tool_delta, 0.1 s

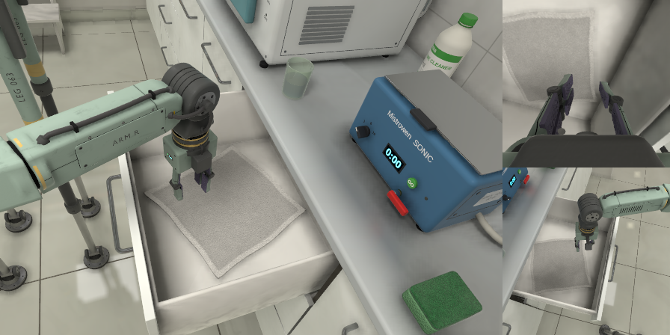R -45 578 438, 1 100 2, -78 2 -63, 45. Camera 1380, 11 75 65, 99 -14 0

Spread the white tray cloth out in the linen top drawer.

R541505527501501489500
